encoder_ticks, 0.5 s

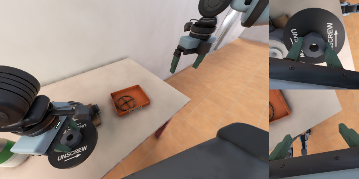R joints 2 129 39 106 123 -84 37, 468 -337 249, 0 0 -100, 0 -100 0, 110. L joints 144 40 -100 133 -74 82 161, 357 139 151, -1 0 -100, -94 33 0, 49. Torso joints 340. Base. Camera 212 -25 463, 66 -22 -72, -31 -95 0
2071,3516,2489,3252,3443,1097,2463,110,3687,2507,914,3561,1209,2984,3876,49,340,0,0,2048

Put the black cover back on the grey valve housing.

2072,3516,2490,3252,3444,1097,2463,110,3738,2530,934,3390,1279,3069,3932,39,340,0,0,2048
